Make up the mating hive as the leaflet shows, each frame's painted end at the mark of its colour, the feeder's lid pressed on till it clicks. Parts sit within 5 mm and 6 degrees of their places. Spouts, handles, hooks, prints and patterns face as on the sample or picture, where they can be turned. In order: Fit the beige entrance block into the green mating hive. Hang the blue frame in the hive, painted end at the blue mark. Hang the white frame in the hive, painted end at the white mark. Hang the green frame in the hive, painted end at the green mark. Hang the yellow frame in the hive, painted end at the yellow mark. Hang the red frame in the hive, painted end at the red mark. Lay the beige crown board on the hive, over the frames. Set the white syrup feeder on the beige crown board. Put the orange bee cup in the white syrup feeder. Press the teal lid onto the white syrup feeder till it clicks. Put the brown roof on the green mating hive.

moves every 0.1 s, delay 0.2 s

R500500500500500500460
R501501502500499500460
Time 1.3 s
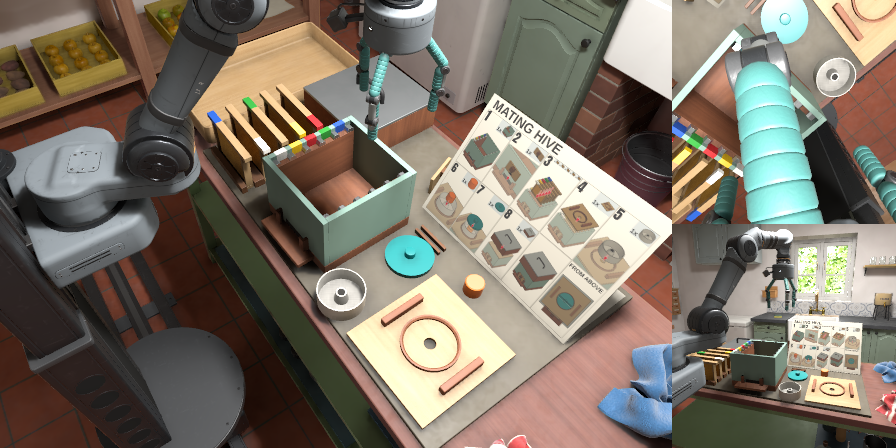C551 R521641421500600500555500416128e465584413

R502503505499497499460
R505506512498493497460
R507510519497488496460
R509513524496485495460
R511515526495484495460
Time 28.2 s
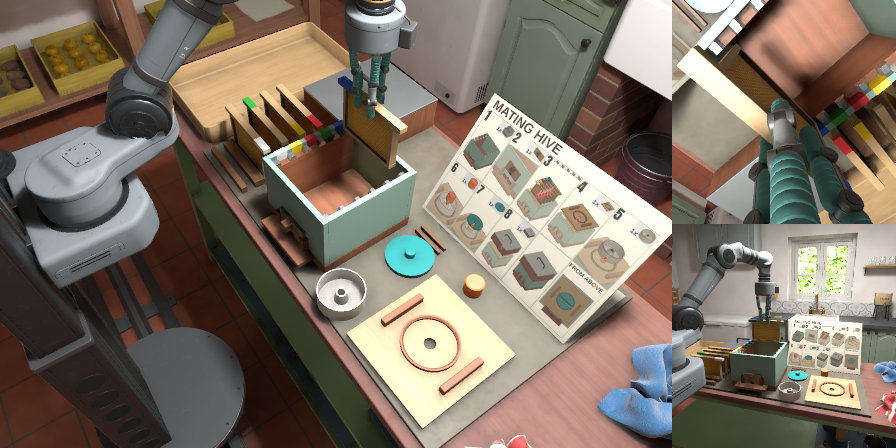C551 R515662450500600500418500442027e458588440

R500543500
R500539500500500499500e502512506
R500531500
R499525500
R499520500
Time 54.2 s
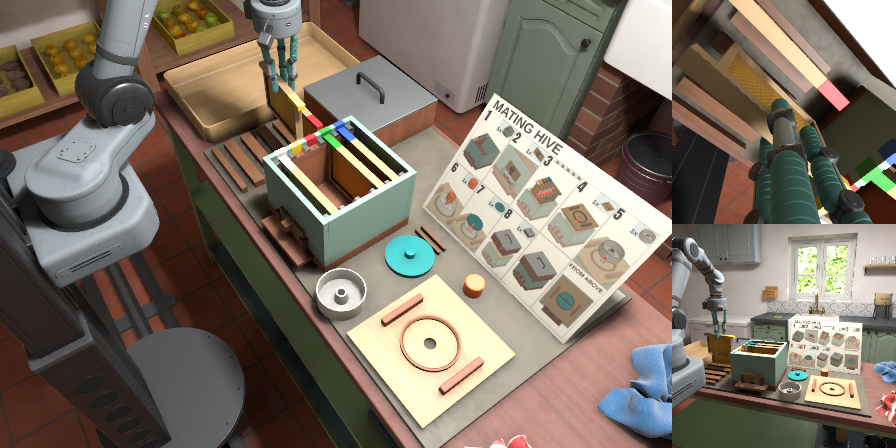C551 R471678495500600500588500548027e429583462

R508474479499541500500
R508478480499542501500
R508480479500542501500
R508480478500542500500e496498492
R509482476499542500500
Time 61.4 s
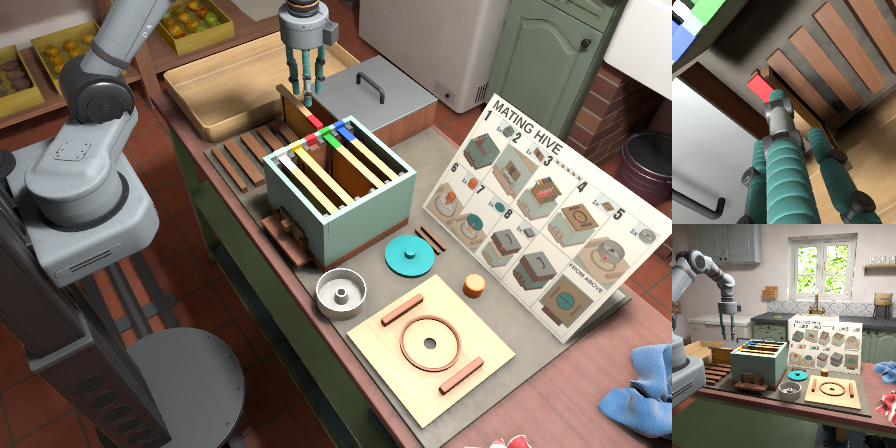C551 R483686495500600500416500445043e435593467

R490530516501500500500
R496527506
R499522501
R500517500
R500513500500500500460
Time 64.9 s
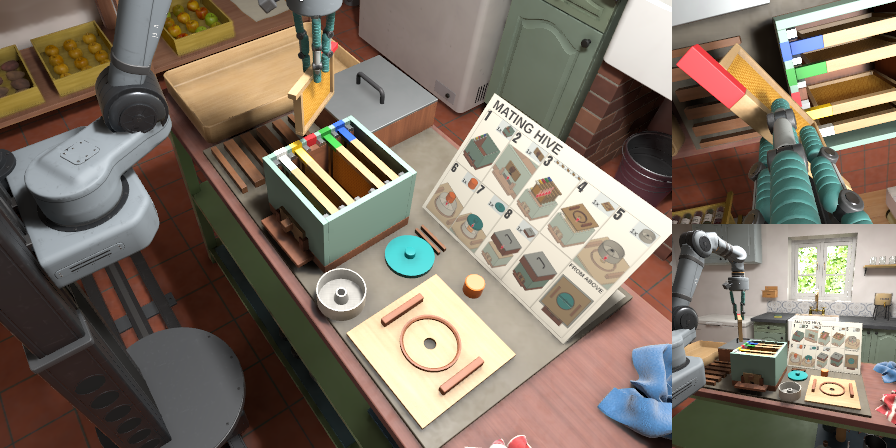C551 R491654470500600501594500465027e437579446

R514501466500459500500
R515504464500461500500
R515508464500469500500
R513512468500479500500
R509513478500489500500
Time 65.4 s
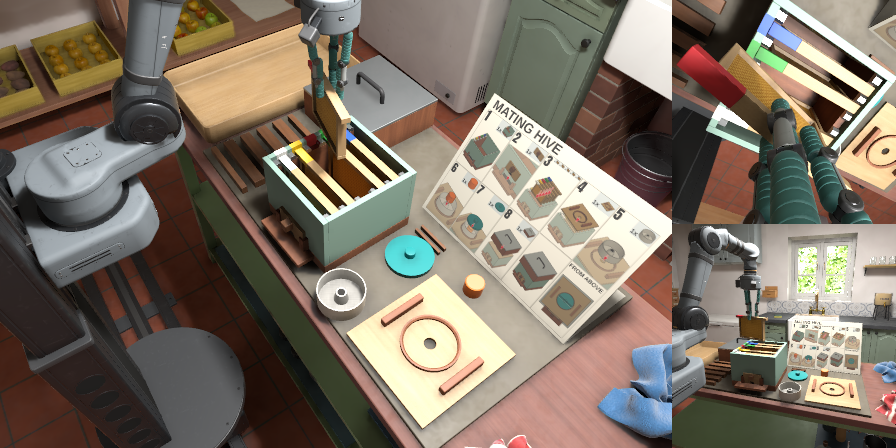C551 R498653452500600500592500540027e442577435

R505510488
R502505495499499499500
hold
R500499500500500500500
hold
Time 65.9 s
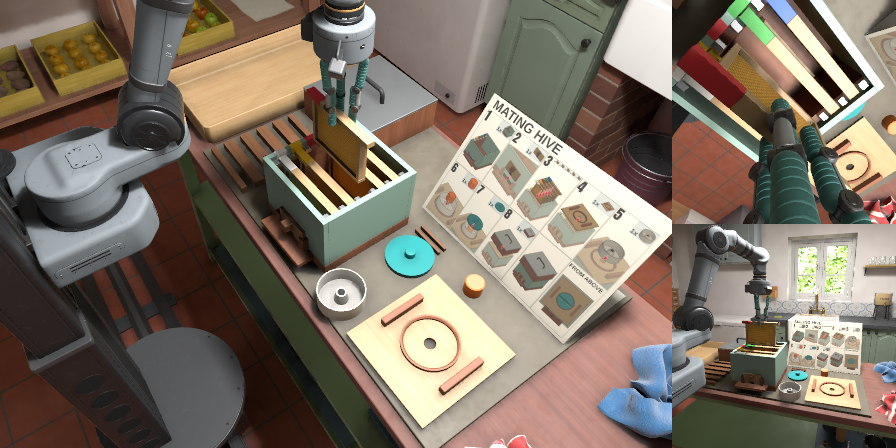C551 R502659441500600500582500557027e445577430

R500500500
R500502500
R500508500
R500518500
R500532500e503504506
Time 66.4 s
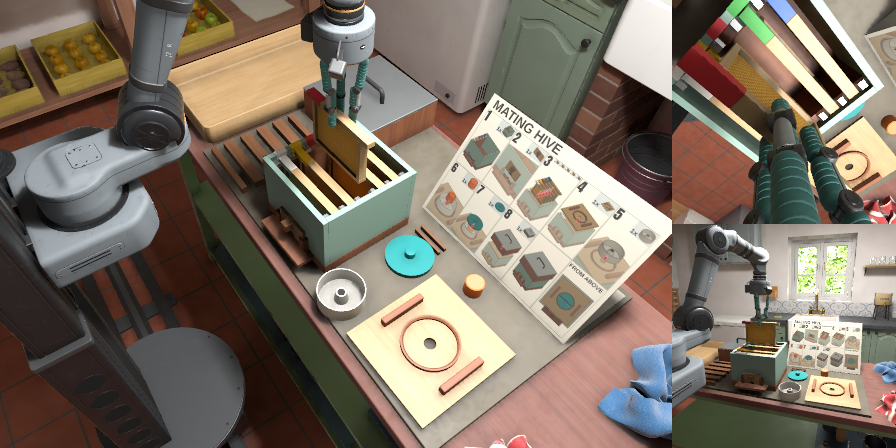C551 R502659441500600500582500558027e445577430

R500542500e506506508
R499543501
R499538500
R500532500
R500525500
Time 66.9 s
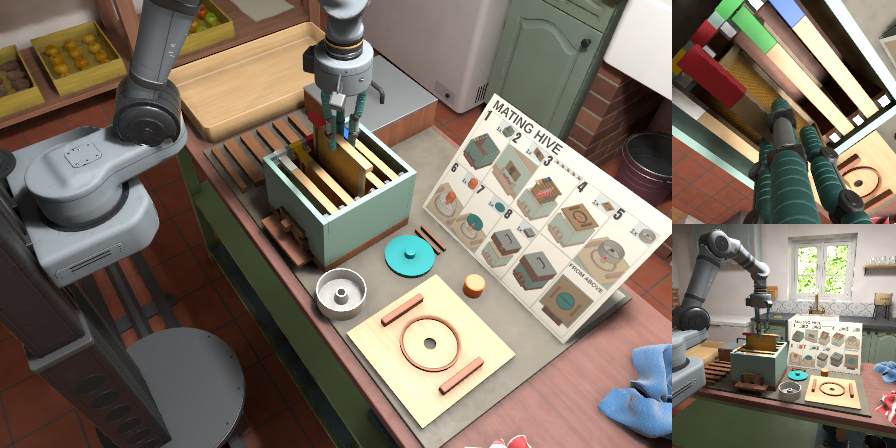C551 R502676441499600500582501557027e449580432

R500520500
R500516500
R499513500
R499510500
R500507500
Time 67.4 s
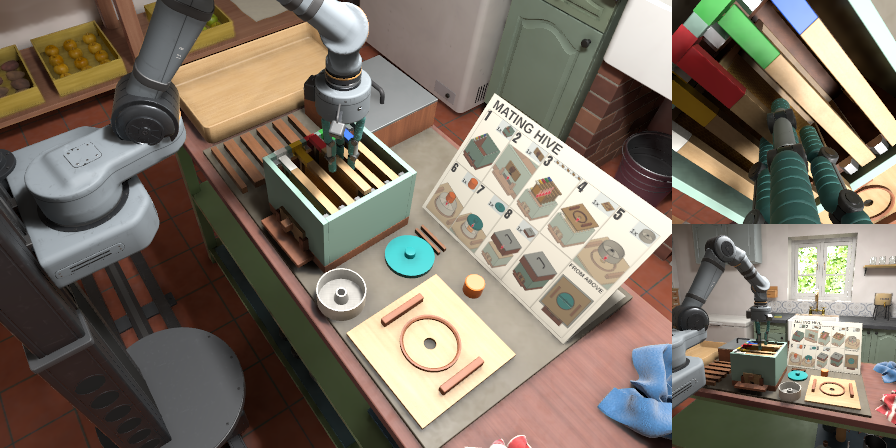C551 R502690441499600500582501557027e454583434

R500505500
R500503500
hold
hold
R500500500500499500510
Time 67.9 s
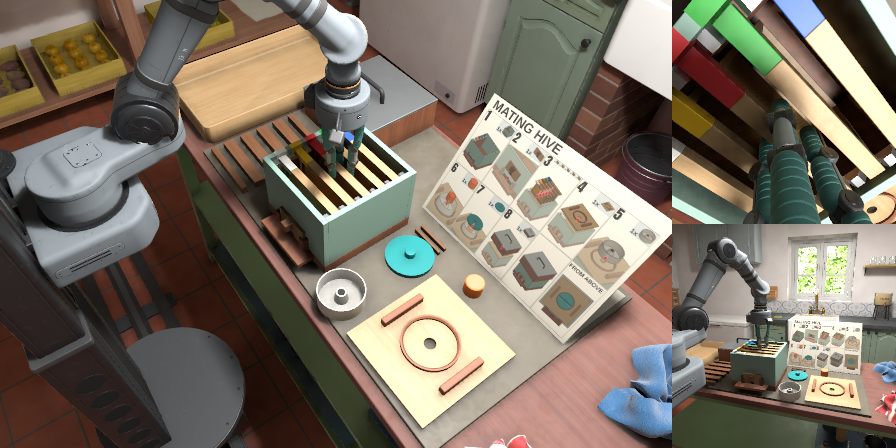C551 R502694441500600500582500558027e456584434

R500500500500499500506
hold
hold
hold
hold
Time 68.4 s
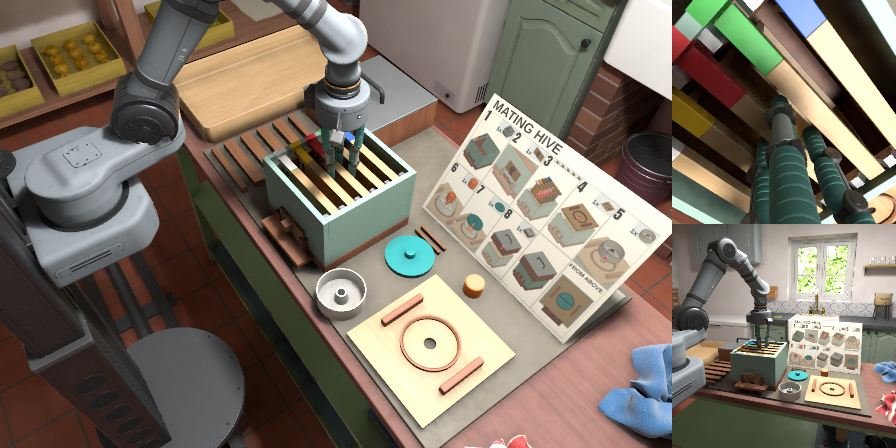C551 R502694441500600500581500558034e456584434

R500494500
R500486499
R502475497
R504467492
R511468480
R517476468500500500540
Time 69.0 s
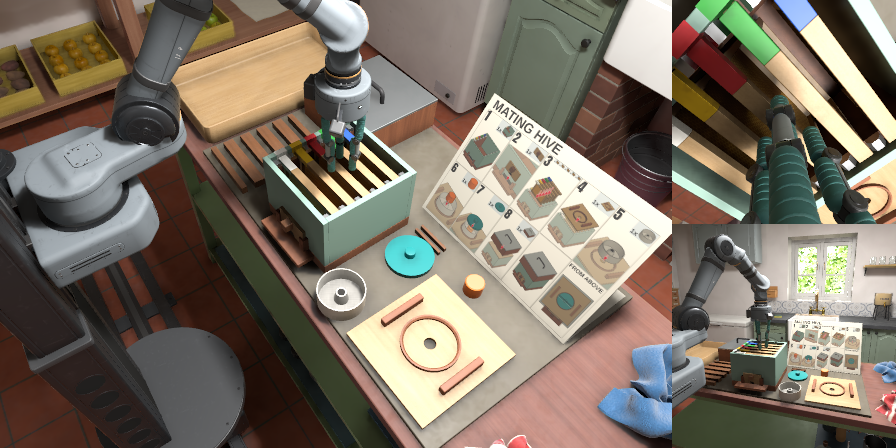C551 R502686440500600500581500558034e453583433

R522488459500501500540
R524497455500501500540
R524505454500500500540
R524510455500500500540
R524514456500500500540
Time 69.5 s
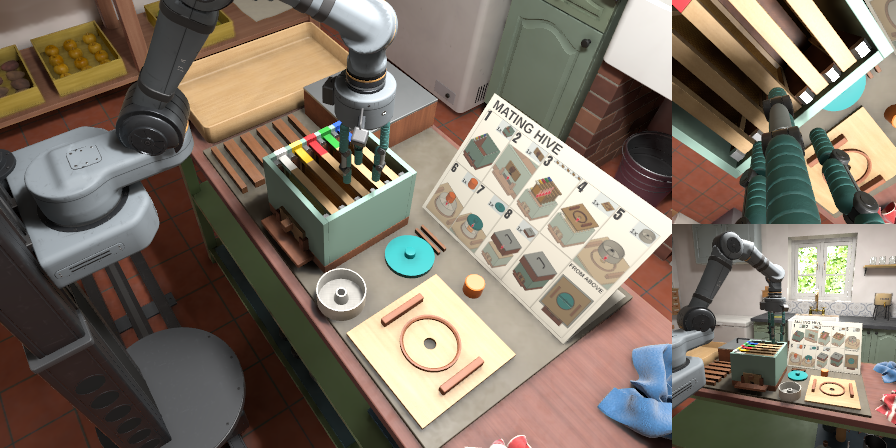C551 R512678421500600500582500558052e456582423

R524517456500500500540
R523519457500500499540
R522520458500500499540
R522521458499501499537
R522522458
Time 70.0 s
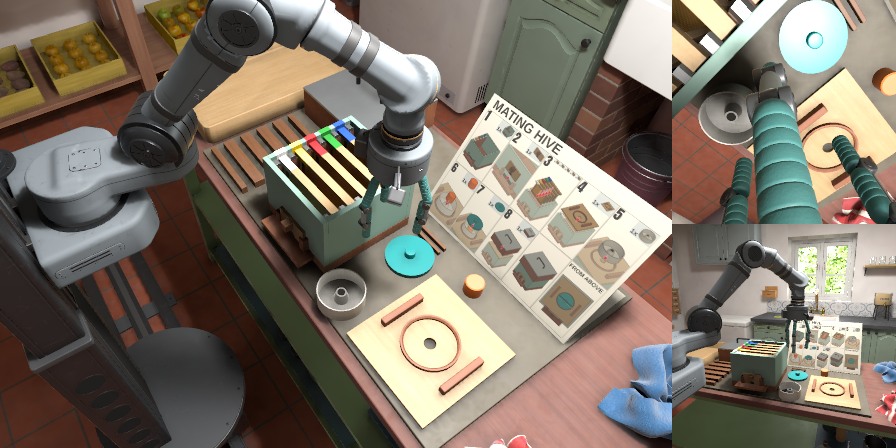C551 R524686397499600500582500558096e470589408

R522524459500500499500
R522525459
R522525460
R521526461
R519525466
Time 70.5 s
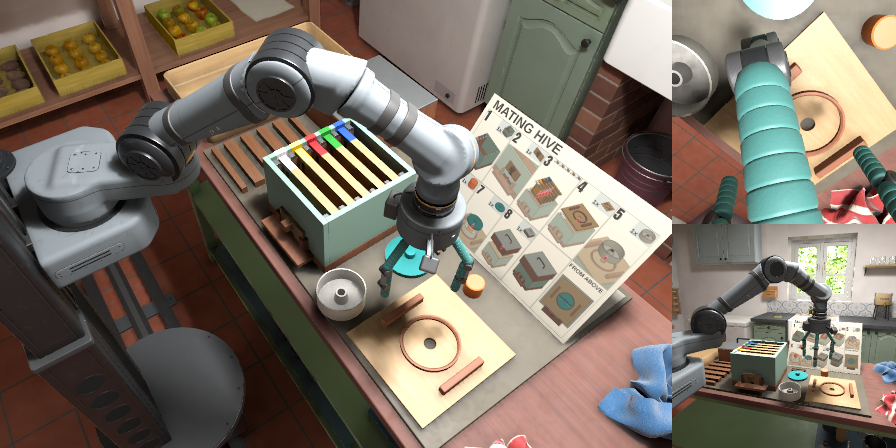C551 R536699375499600500582501557128e483602392

R516523471
R511517481
R507511490
R503505497
R501502499
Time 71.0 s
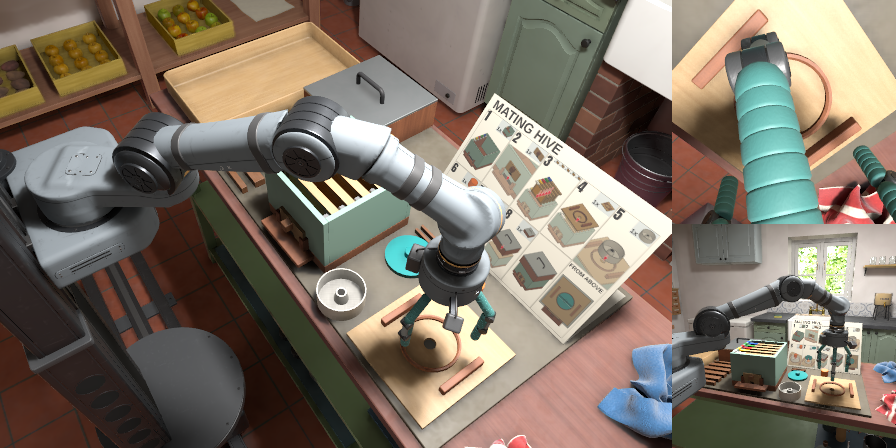C551 R543711359499600500582501557128e491618379

hold
hold
R500507500
R499515499
R499524499e503514501
R500527500e503516502
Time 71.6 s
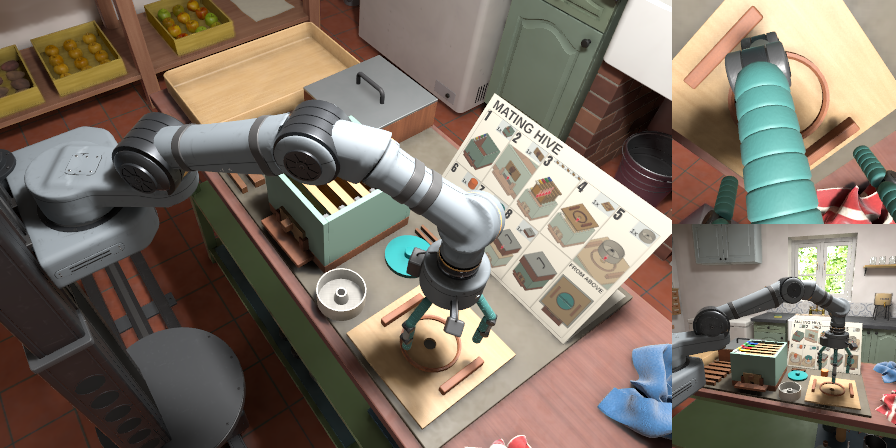C551 R544712359500600500582500557128e492620378

R500525501
R500520500
R500515499
R500512500500500499460
R500508500500500499460
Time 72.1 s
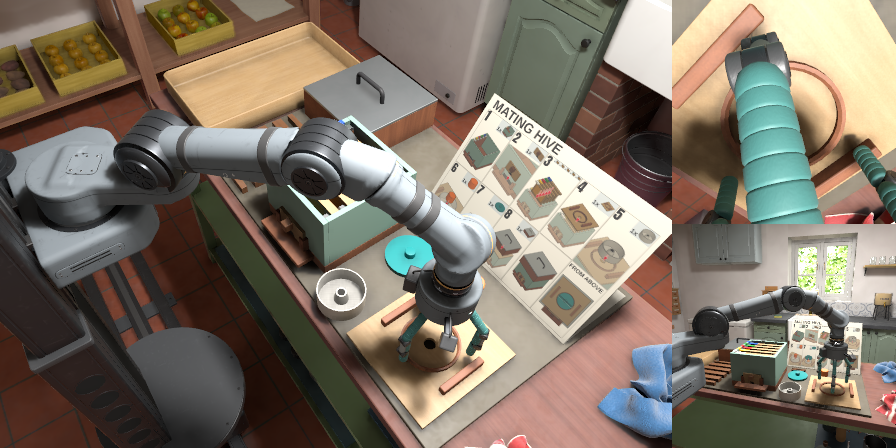C551 R543725359500600500582500557128e493627378

R500504500500500500460
R500501500500500500460
R500500500500500500460
R500500500500500500490
R500500500500500500490
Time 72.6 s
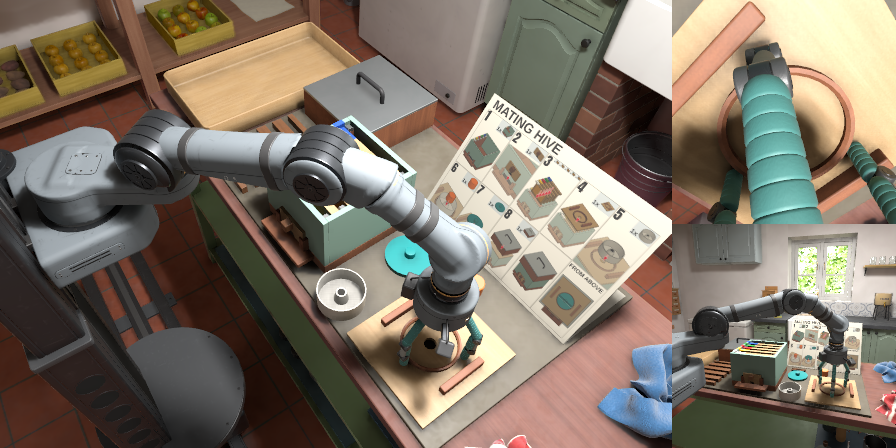C551 R543729359500600500582500557117e494629378

R500501500500500500490
hold
hold
hold
R500496500
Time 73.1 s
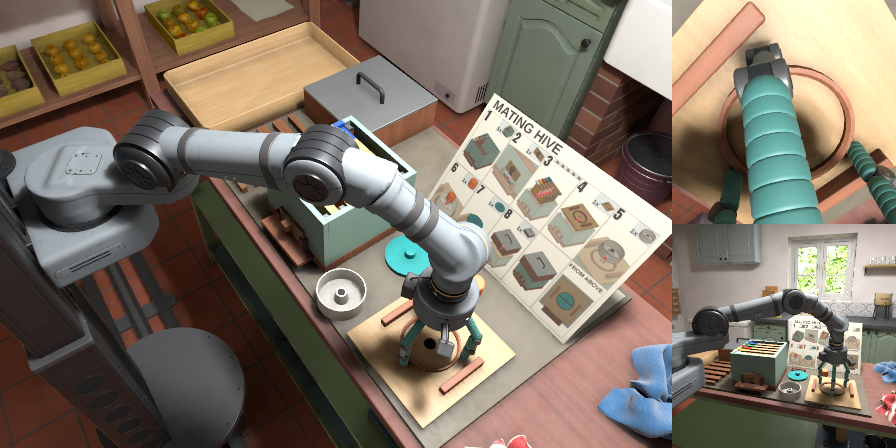C551 R543729359500600500582500557116e494629378

R500489500
R501477501
R499468502
R495458506
R490453511
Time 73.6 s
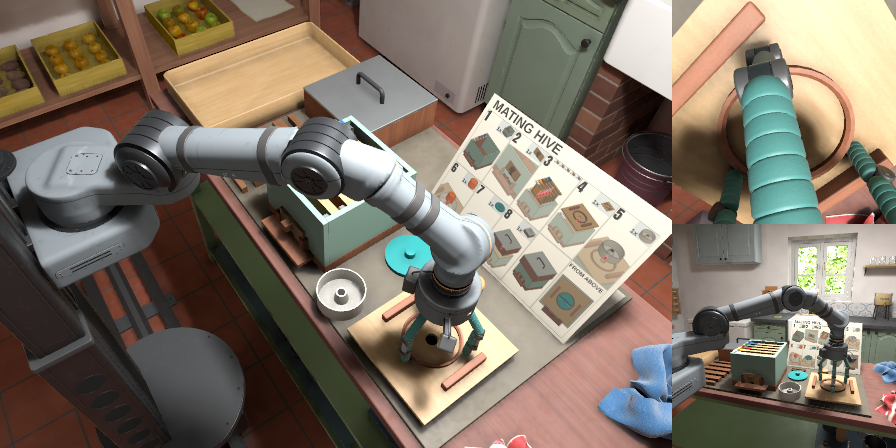C551 R544722359500600500582500557116e493626378

R485453517
R481456522
R479459526
R478461528
R476464529
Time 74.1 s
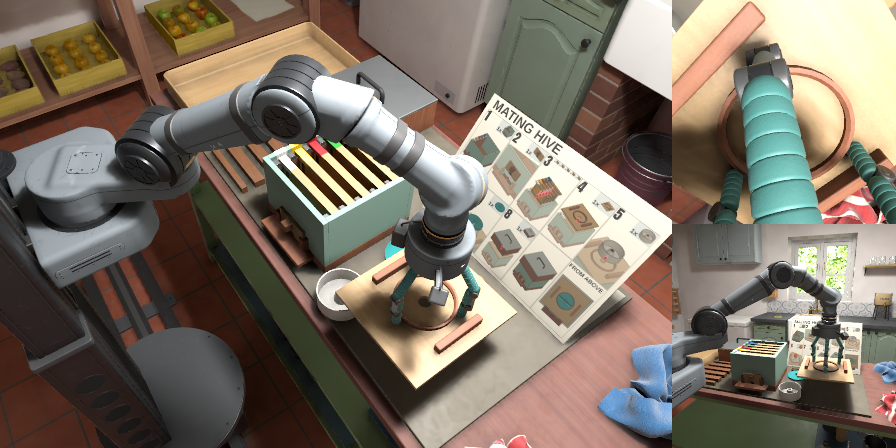C551 R537699367501600500582499557116e485607385

R474467532500500501500e473473528
R471472534
R470477537
R469483538
R467489540
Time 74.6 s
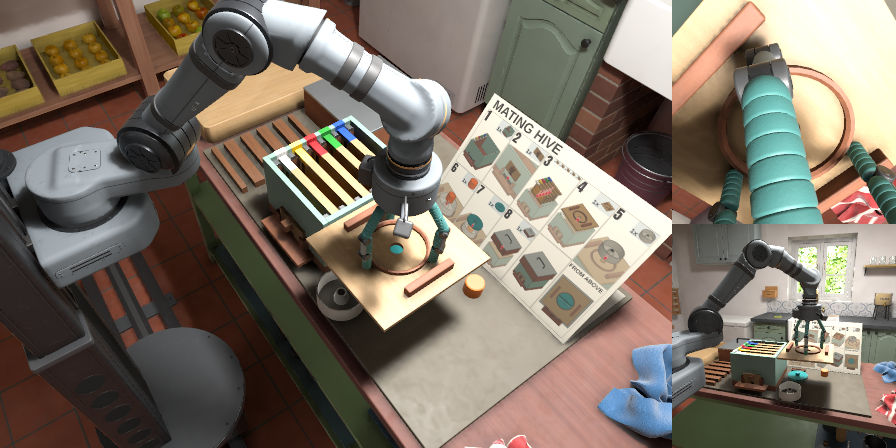C551 R523682384501600500582499557116e471590399

R466495541
R467499540500499501500
R470500536
R474501531
R482501522
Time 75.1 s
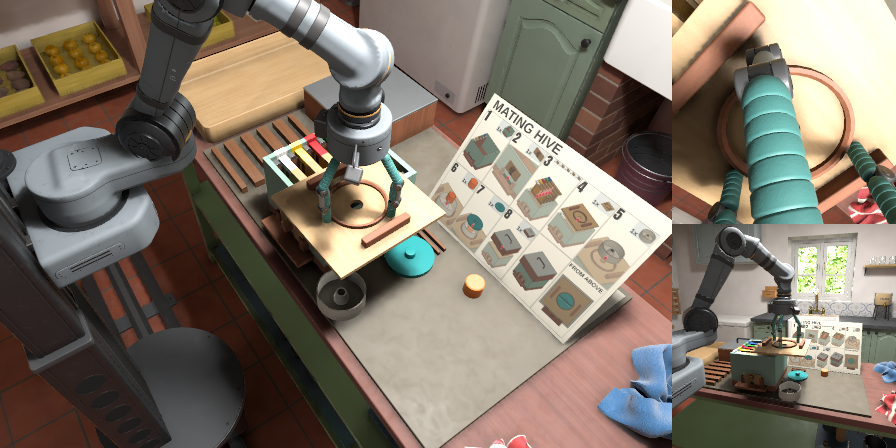C551 R507678405501600499582499558116e455580413

R489500513
R495500506
hold
hold
hold
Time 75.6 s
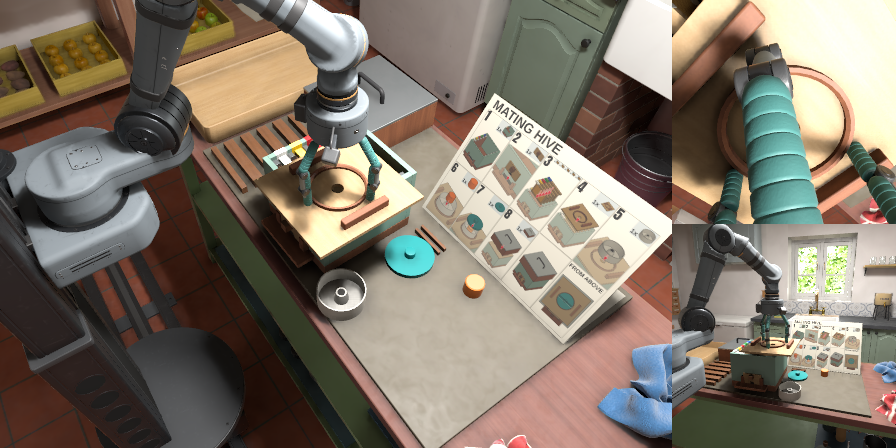C551 R500679414501600500582500558116e447578419

R500499508
R501499518
R501500531
R501502540
R500503540
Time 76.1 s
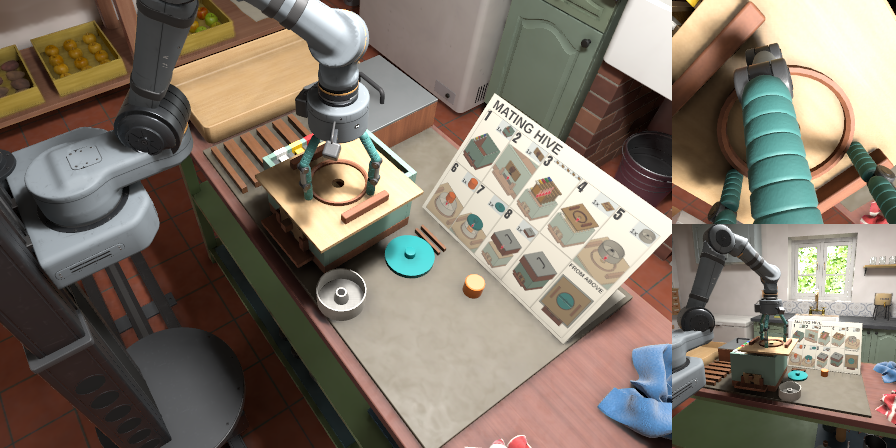C551 R500679419500600500582500558116e448578421

R501504535
R501504527
R500506521
R500508513
R500510507
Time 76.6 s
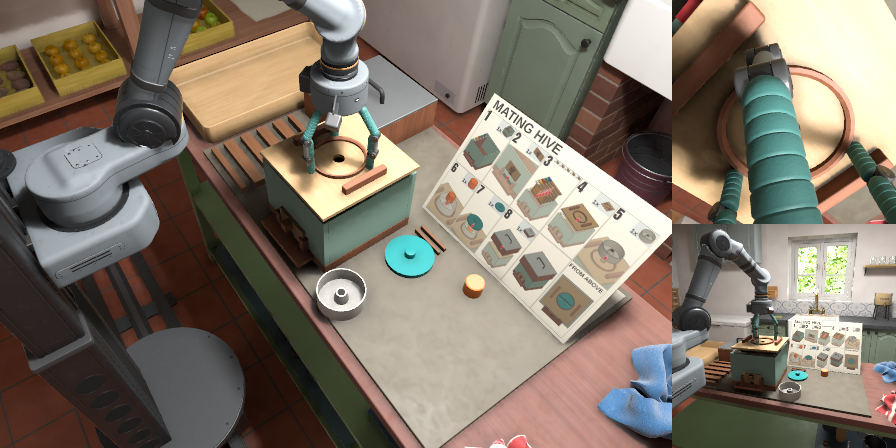C551 R501681437500600499582500558116e449580430

R500510502
R500509500
R499507500
R499504500
R500502500
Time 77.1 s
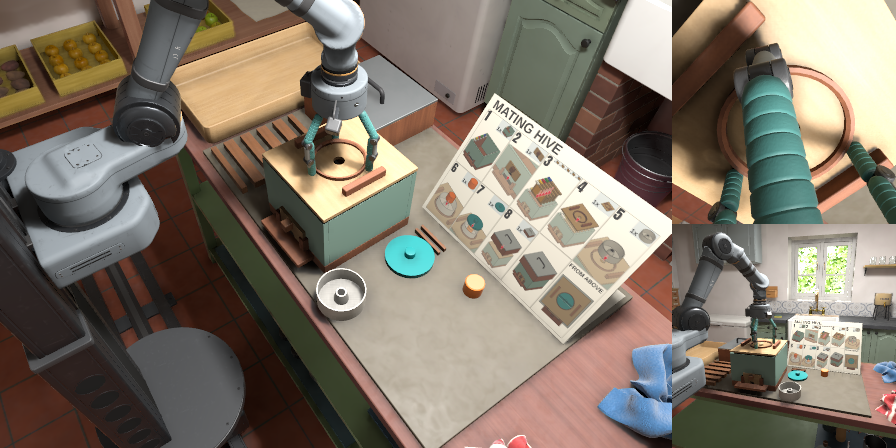C551 R501687440500600500582500558116e451581433

hold
hold
R500499500500500500500
hold
hold
hold
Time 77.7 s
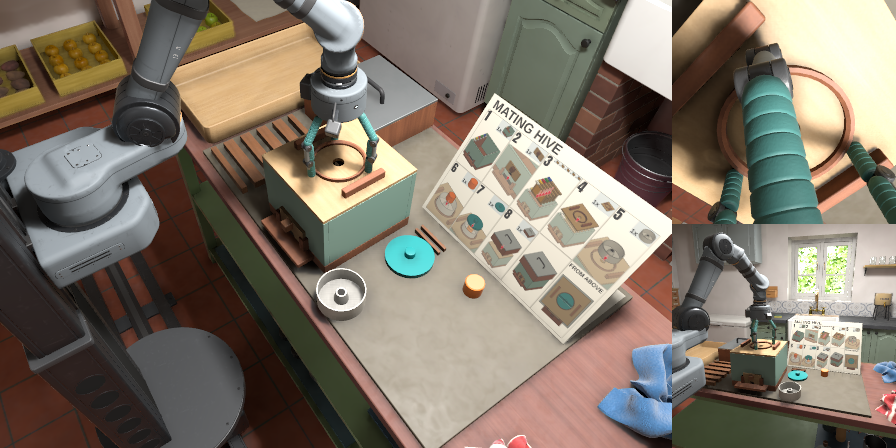C551 R501688440500600500581500558116e452582433

R500500500500500500510
R500500500500500500508
hold
hold
hold
hold
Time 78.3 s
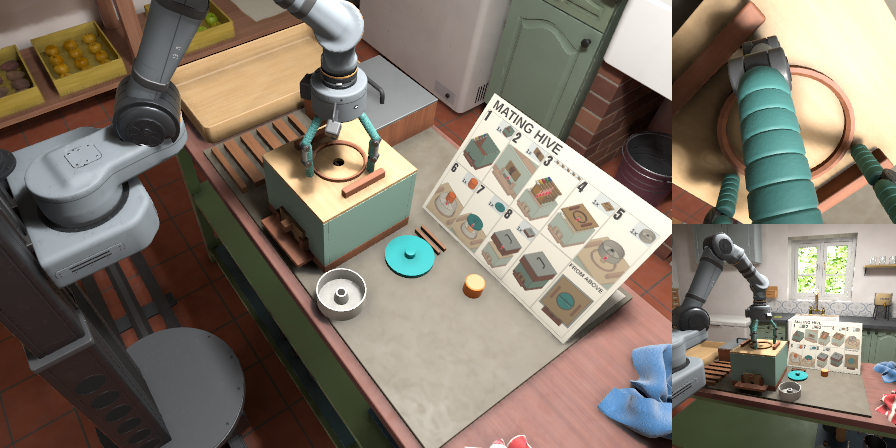C551 R501688440500600500581500558124e452582433

R500494500
R500486499499500500500
R500474495
R501465489500501500500
R501465475500503500500
R501472461500505501490
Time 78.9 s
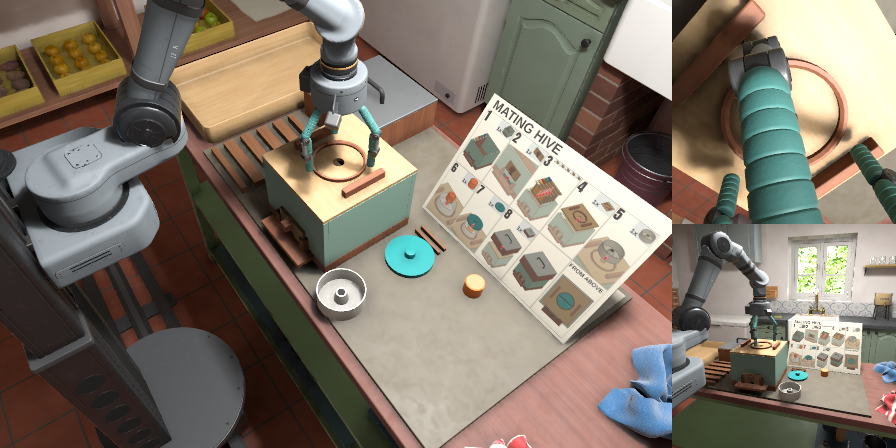C551 R501682439500600499582500558124e449580432

R502483450500507501500
R502494445500508500500
R501505445500508500500
R501512446500508501500
R502518448499508501500
